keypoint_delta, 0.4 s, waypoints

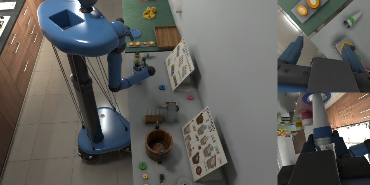R -13 1427 1558, -49 47 73, -83 0 -56, 44. L -94 1360 1896, 31 91 29, 69 0 -72, 94. Base. Camera 1587, 0 75 66, 100 0 0

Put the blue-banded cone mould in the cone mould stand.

R499543499490499493511499508 L500500500 B500500500
